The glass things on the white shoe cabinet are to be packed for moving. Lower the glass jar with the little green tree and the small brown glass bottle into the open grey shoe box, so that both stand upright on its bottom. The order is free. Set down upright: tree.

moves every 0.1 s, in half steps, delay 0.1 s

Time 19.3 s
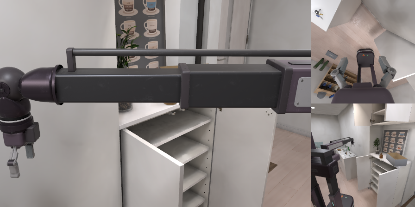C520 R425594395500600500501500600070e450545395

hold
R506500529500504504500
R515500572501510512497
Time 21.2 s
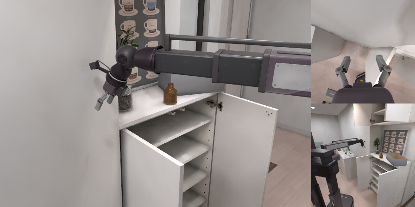C520 R459588483453586521541501591060e502545461

R557486592508516513500
R557486592508516513497
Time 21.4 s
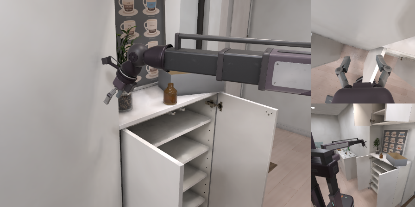C520 R465586493450583526547500588060e510545467

R557484590508516513500
R562484588508516513500
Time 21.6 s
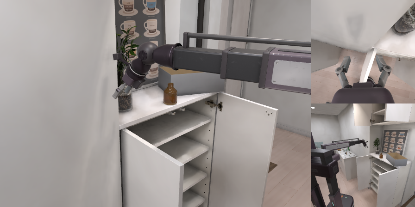C520 R471584503448579531552500586057e517545473

R564484587509516511500
R566484585509514511500
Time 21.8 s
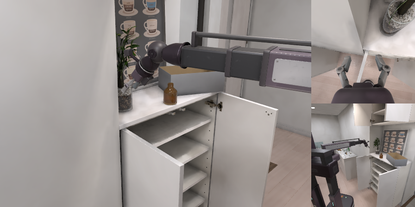C520 R478583513446576537557500582057e524545479

R566484585509514511500
R568484585509516509500
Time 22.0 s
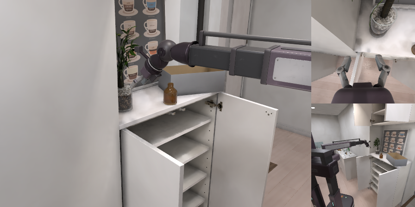C520 R486581522445573542561500579057e531545485

R570484583509516509500
R571484579509516509500
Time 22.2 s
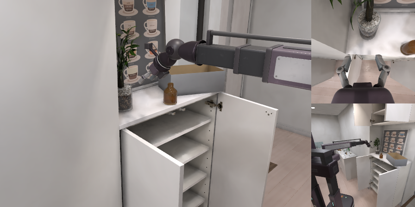C520 R494579532445569547565500576057e537545490

R573484580509516507500
R575484580509516507500
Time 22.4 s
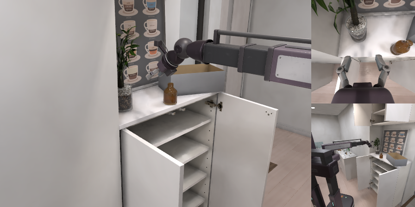C520 R502578540446566552570500572057e544545496

R575486578509516507500
R577486576507516507500
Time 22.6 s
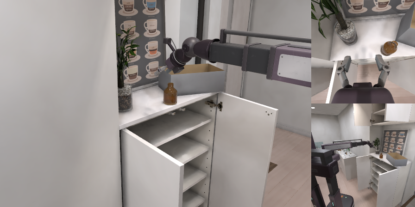C520 R510576549447562558574500568057e551545501

R579486574509516507500
R580484572509516507500
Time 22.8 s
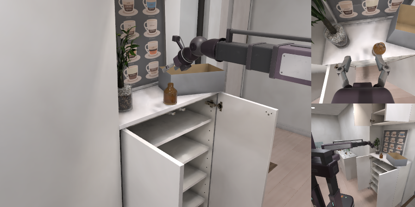C520 R519575557449559562577500563057e557545506

R560488552507512505500
R528494522
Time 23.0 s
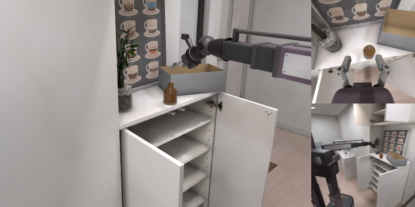C520 R527573565451556567581501559057e564546510

R504498502500502498500
hold
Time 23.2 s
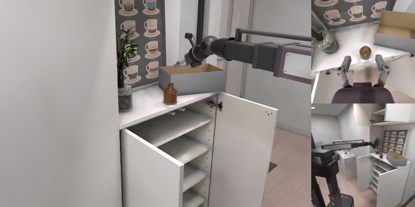C520 R529573566451555568581500558057e567546512

hold
R498504500
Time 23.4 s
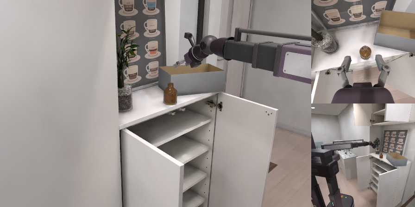C520 R529573566452556568582500558057e567545512

R498516500e498516500
R498532500e500532500
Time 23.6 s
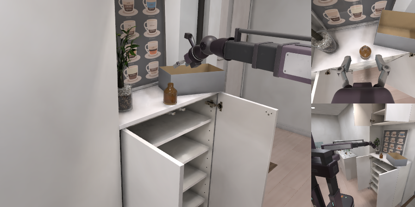C520 R529573566452556568582500558057e566546512

R500546500e500542500
R500554500e498544502
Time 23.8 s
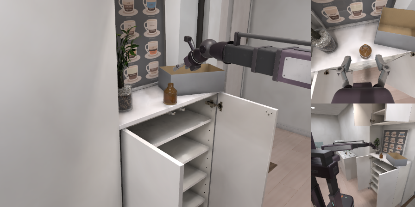C520 R529577566452556568582500558057e566549512

R500556500e498544504
R500552500e498544502
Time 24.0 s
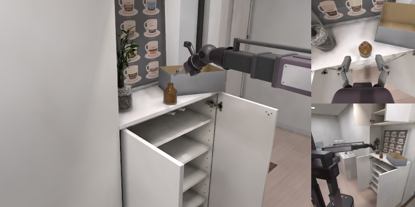C520 R529583566453557567582500558057e566554512

R500550500e500544500
R500550500e500544500
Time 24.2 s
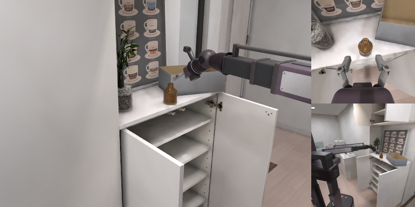C520 R529588566453557567582500558057e566559512

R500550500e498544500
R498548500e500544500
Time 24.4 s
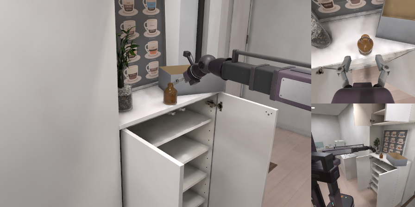C520 R529593566453557567582500558057e566564512

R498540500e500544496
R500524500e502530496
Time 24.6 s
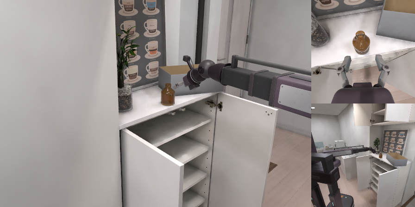C520 R529598566452557567582500558057e566569512

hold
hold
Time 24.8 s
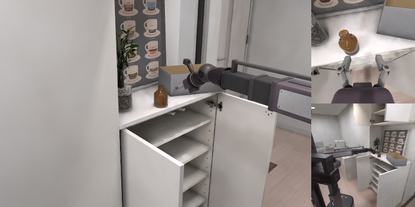C520 R529600566452556568582500558057e566573512

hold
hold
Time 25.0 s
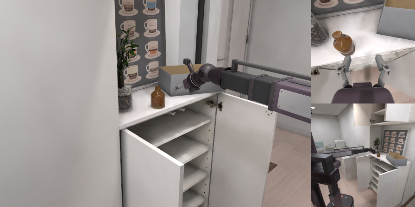C520 R529600566452556568582500558057e566573512

R470500494
R447498491502500502500
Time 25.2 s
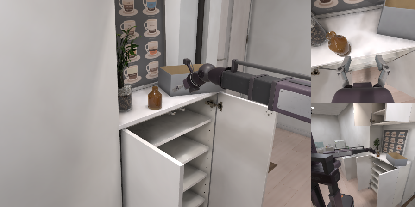C520 R528600566452556568582500558057e566573512

R458498495
hold
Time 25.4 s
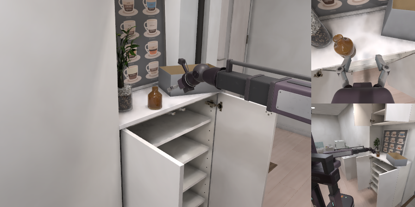C520 R522599565452555568582500558057e561573511

hold
hold
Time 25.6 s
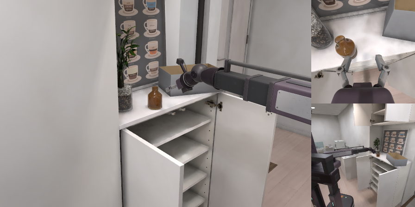C520 R521599565452555568582500558057e560573511

R461500491
R425500487
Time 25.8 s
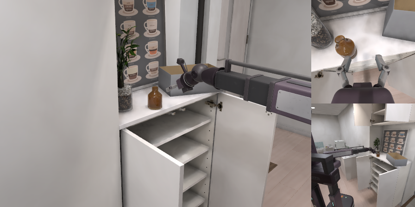C520 R521599565452555568582500558057e560573511

R414500495502500500500
R421498506
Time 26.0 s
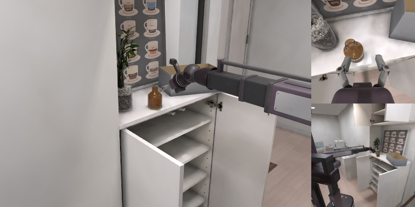C520 R511599563452555568582500558057e553573510

R443498517
R467498524
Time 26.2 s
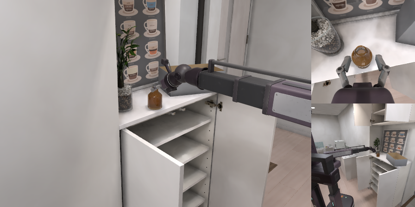C520 R503599564451554569582500558057e545573511

R486498516
hold
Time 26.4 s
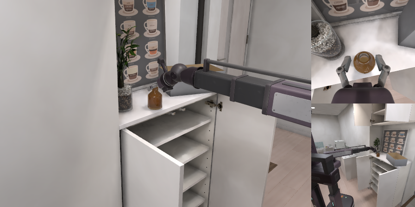C520 R500599567452554569582500558057e541573514

R500498500
R500498500500500500460
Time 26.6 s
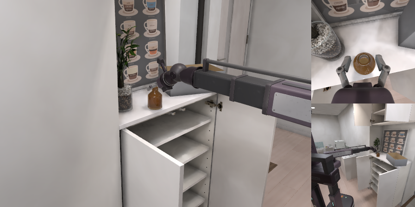C520 R500599567451554569582500558057e541573515

R500500500500500500460
R500500500500500500460
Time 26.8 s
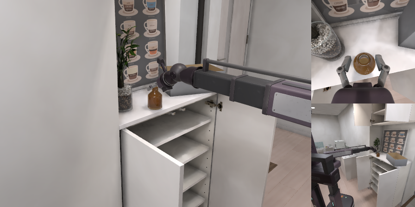C520 R500599567451554569582500558053e541573515

R500500500500500500460
R500500500500500500463
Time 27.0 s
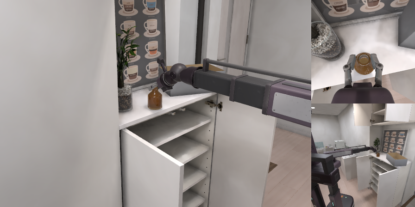C520 R500599567451554569582500558030e541573515

hold
hold
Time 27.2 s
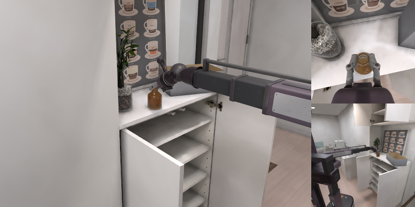C520 R500599567451554569582500558027e541573515

hold
R500496500
R500488500e500486500
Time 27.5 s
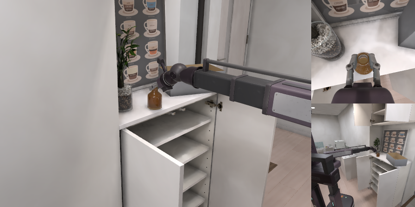C520 R500599567451554569582500558027e541573515

R500474500e498474500
R500460500e500464500
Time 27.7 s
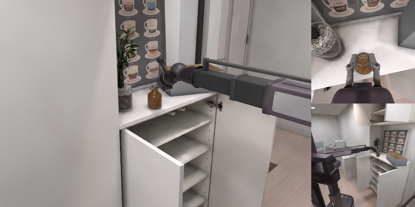C520 R500598567451554569582500558027e541572515

R500448500e500456498
R500442500e502456496
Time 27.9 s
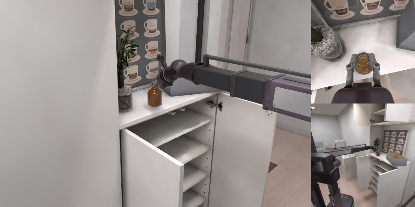C520 R500594567451554569582500558027e541568515

R500444500e502456496
R500446498e500456498
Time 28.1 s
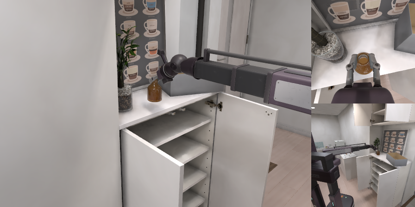C520 R500588567451553569582500558027e541563515

R500446500e500456498
R500450500e500456500
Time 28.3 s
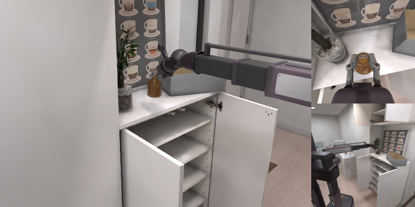C520 R500583567451552570582500558027e541558514

R500448500e500456500
R500450500e500456500
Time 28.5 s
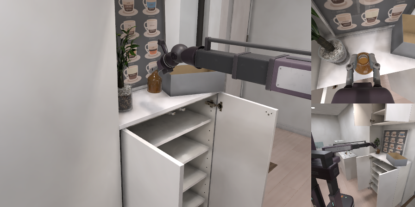C520 R500578567451552570582500558027e541553515

R500450500e500456500
R500450500e500456500
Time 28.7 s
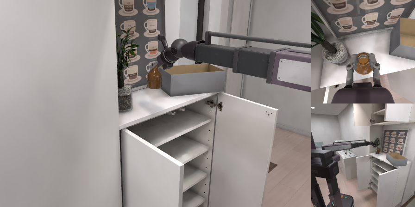C520 R500573567451552570582500558027e541548515

R500456498e498456500
R500470498e498464502
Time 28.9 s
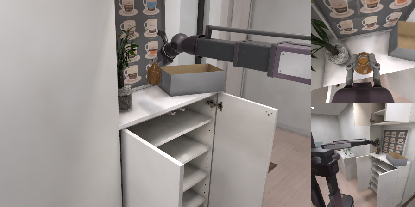C520 R500568567451552570582500558027e541543515

R500486500e498484502
hold
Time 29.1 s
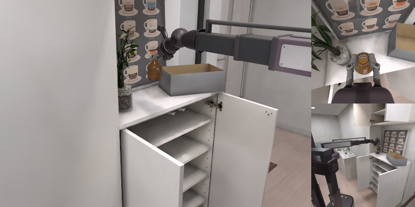C520 R500565567451554569582500558027e541538515

hold
hold
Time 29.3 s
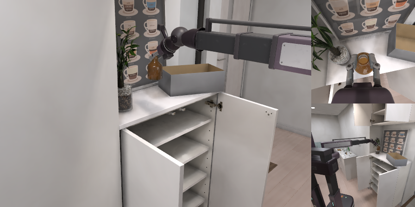C520 R500564567451554569582500558027e541538515

hold
R522500533500512500500
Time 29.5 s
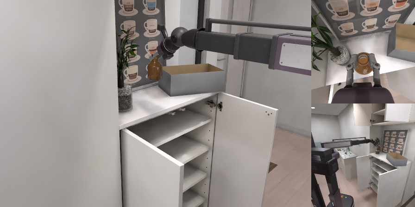C520 R500564567451554569582500558027e541538515

R546500568500526500500
R558500584500530500500
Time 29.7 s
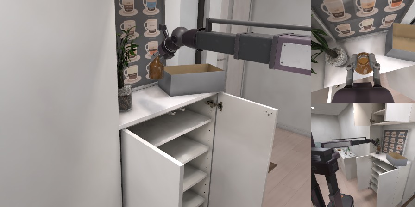C520 R504564572456554572585500553027e541538517

R561498580500530500500
R561498576500530500500
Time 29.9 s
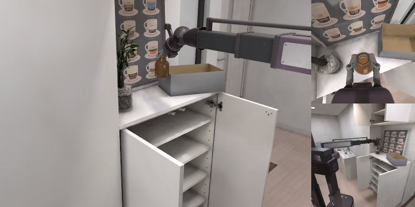C520 R510565581464554576590500543027e543538523

R559498574500530500500
R559498578500530500500
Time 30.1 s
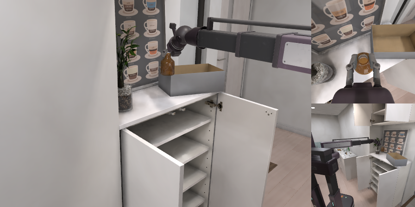C520 R517564589472554580595500533027e545538529

R559500580500530500500
R561498578500532500500
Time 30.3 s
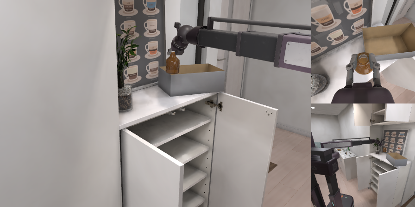C520 R523564598481554582598500522027e546538535

R559498576500530500500
R559498576500530500500
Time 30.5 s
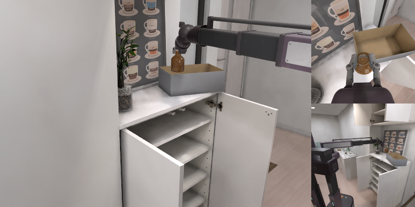C520 R530564607491554584599500510027e548538543

R559498576500530500500
R559498576500530500500
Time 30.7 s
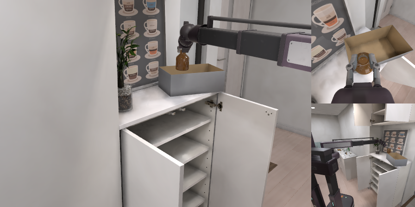C520 R537564615500554584600501499027e549538550

R559498576500530498500
R559498576500530498500
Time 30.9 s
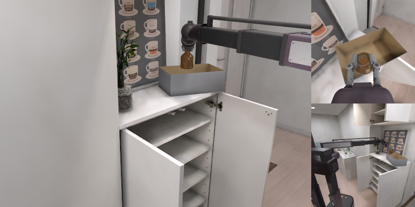C520 R543564623510554584599500488027e551538558

R559500576500530500500
R559500576500530500500
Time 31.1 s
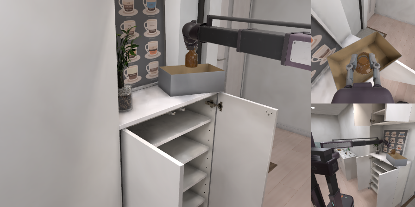C520 R550564632519554582597500477027e552538567

R559500576500530500500
R557498576500530500500
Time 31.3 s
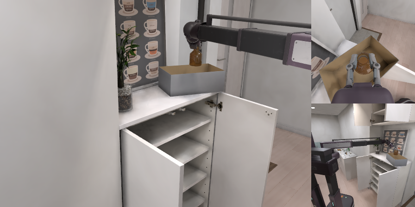C520 R557564640529554579594500466027e553538576

R556498571500528500500
R547498558500522500500
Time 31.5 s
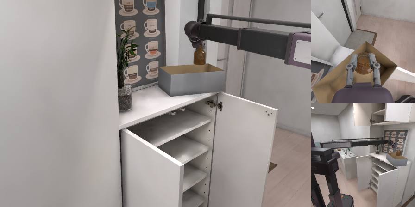C520 R563564649537554576590500456027e555538586

R537498543500518500500
R518498520
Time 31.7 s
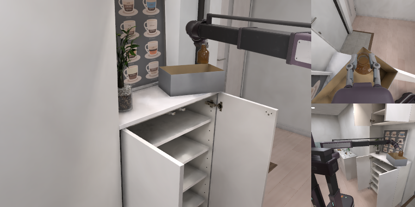C520 R568564655543554572586500449027e557538594

R503498504
hold
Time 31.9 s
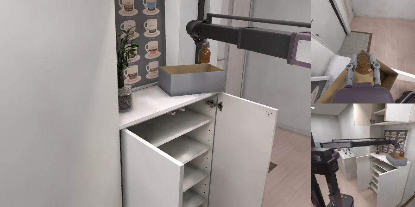C520 R570564656545554571585500447027e557538598

hold
R500500500
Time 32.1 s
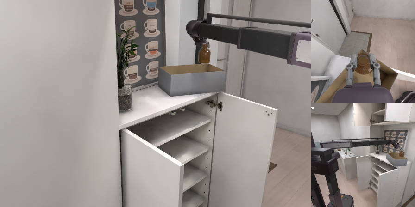C520 R570564656545554571585500447027e557538598

R500506500e500508500
R500518500e500520500
R500534500e500534500
